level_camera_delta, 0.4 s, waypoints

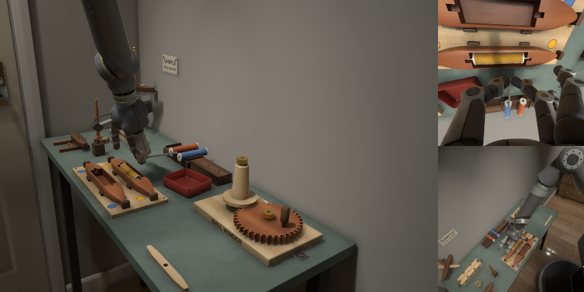R -215 382 976, 9 96 28, -59 -18 79, 0, tips 0 -14 176, 30 94 176, 0 10 178, -30 95 176. Camera 454, 1 34 94, 100 -3 0

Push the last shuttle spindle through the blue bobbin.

R502517505500501499499t500511495m500483492
